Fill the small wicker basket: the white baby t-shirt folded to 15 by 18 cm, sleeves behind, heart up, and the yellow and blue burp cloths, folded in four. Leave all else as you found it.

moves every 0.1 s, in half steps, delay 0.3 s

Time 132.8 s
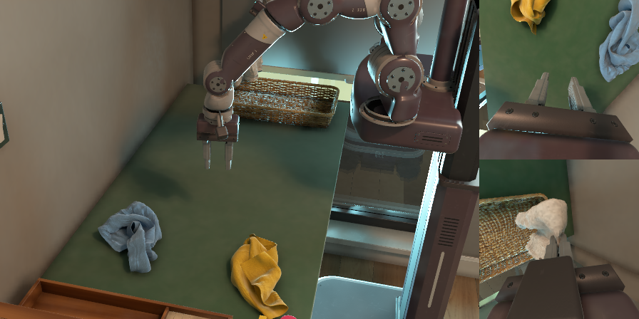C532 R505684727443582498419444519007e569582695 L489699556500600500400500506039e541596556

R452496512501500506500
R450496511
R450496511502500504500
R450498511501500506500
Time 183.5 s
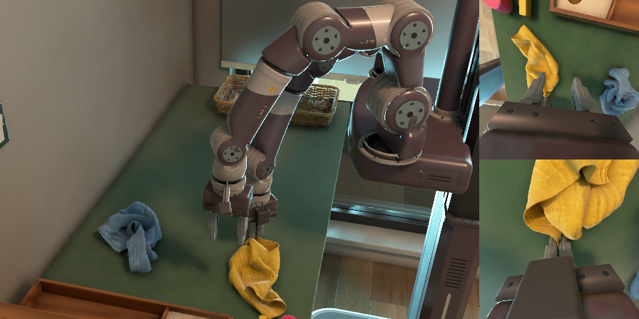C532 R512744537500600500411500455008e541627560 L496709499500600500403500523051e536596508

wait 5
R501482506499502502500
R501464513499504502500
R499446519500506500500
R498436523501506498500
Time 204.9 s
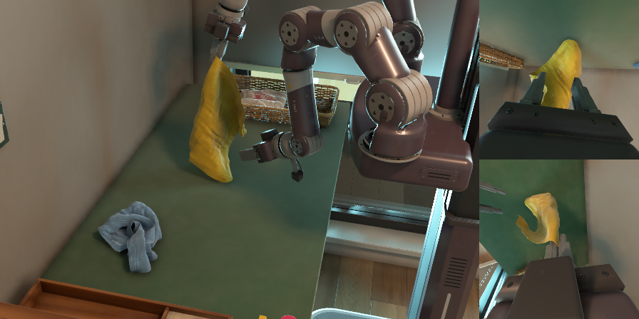C532 R484663627474597504407474526006e558571616 L509715598444553564425500434051e536616567

hold
hold
hold
hold
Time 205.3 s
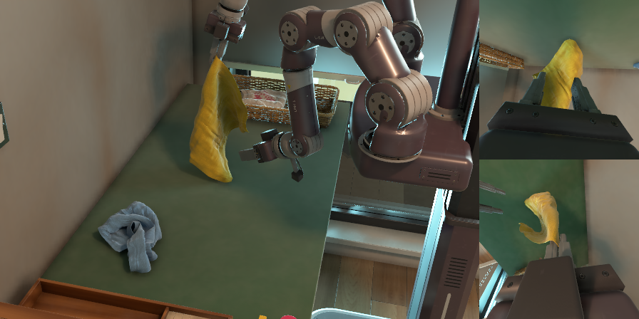C532 R484663627474597504407474526006e558571616 L509715598444553564425500434051e536616567

hold
hold
hold
hold
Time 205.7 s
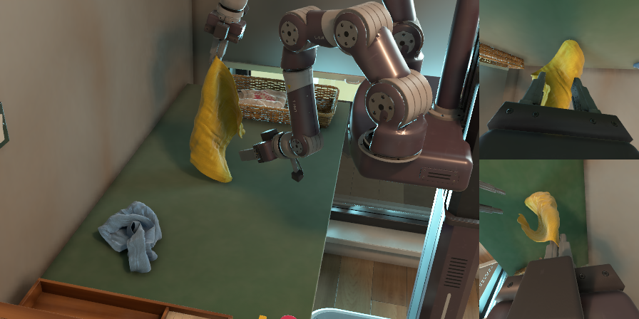C532 R484663627474597504407474526006e558571616 L509715598444553564425500434051e536616567

hold
hold
hold
hold
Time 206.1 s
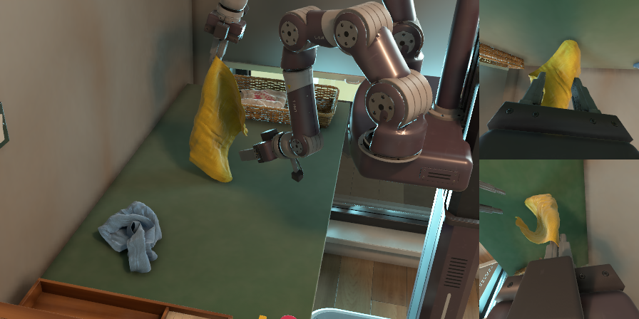C532 R484663627474597504407474526006e558571616 L509715598444553564425500434051e536616567

hold
hold
hold
hold
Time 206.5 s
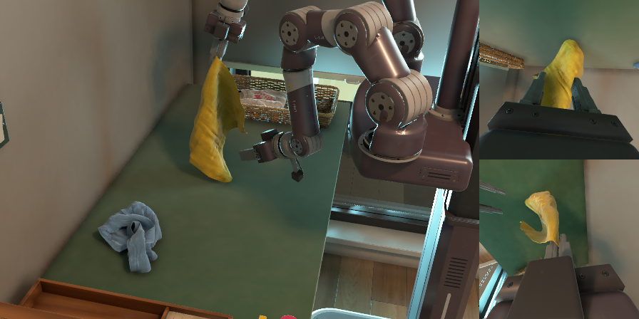C532 R484663627474597504407474526006e558571616 L509715598444553564425500434051e536616567

hold
hold
hold
hold
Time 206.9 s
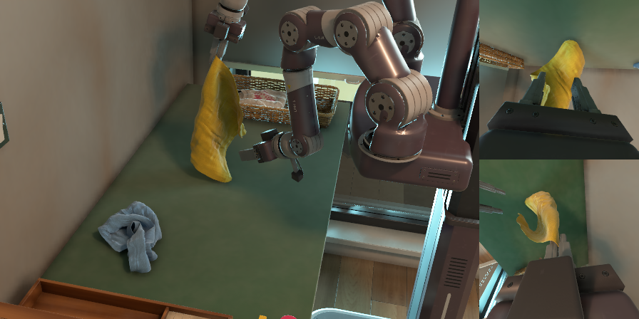C532 R484663627474597504407474526006e558571616 L509715598444553564425500434051e536616567

hold
hold
hold
hold
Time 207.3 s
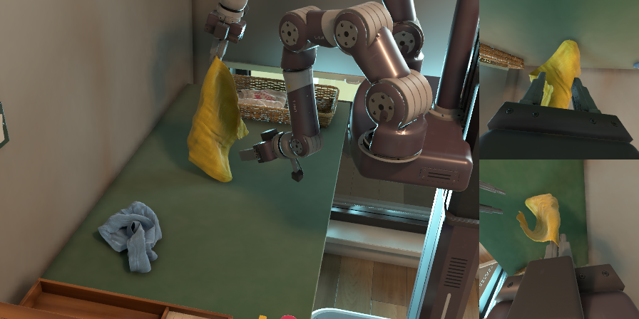C532 R484663627474597504407474526006e558571616 L509715598444553564425500434051e536616567

hold
hold
hold
hold
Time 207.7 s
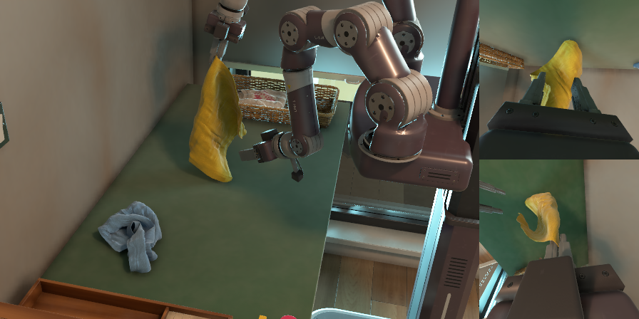C532 R484663627474597504407474526006e558571616 L509715598444553564425500434051e536616567

hold
hold
hold
hold
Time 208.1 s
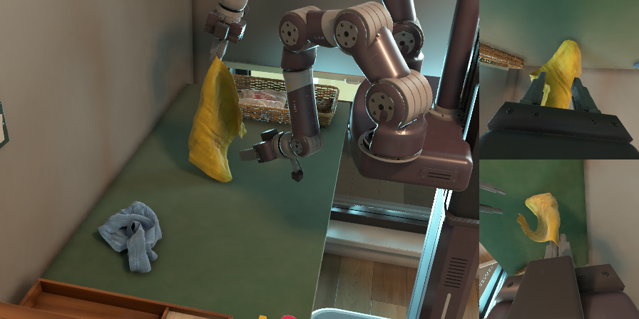C532 R484663627474597504407474526006e558571616 L509715598444553564425500434051e536616567

hold
hold
hold
L500494497500506500497
